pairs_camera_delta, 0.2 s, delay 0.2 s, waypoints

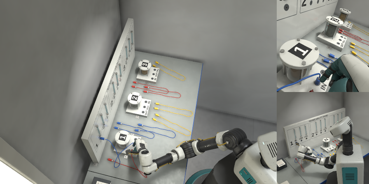R -28 363 1720, -35 42 83, 12 -86 49, 13, tips 15 27 124, 15 66 125, 6 43 74, -10 40 66, -22 39 60. Base. Camera 1762, -1 -53 -85

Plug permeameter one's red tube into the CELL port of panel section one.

position x=-7 y=-45 z=-77 rotation rx=+20.2 ry=-9.6 rz=-25.7 grip=-1 thumb thumb_x=+0 thumb_y=+1 thumb_z=+1 index index_x=-1 index_y=+0 index_z=+1 middle middle_x=+0 middle_y=+0 middle_z=-1 ring ring_x=+0 ring_y=+0 ring_z=+0 little little_x=+1 little_y=+0 little_z=-1 | base forward=+0 left=+0 turn_left=+0.0
